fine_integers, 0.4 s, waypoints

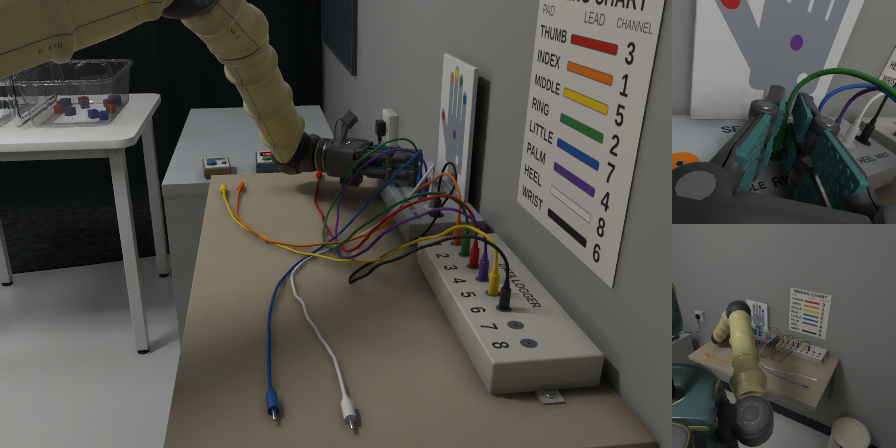R 969 -81 876, 56 -83 0, -83 -56 -1, 10. Base. Camera 241 -920 1219, 52 76 -38, 83 -56 0
96925,-8146,87614,16246,-8769,16354,1011,0,0,0

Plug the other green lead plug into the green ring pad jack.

96998,-8178,86103,16279,-8768,16322,32,-2,1,-1
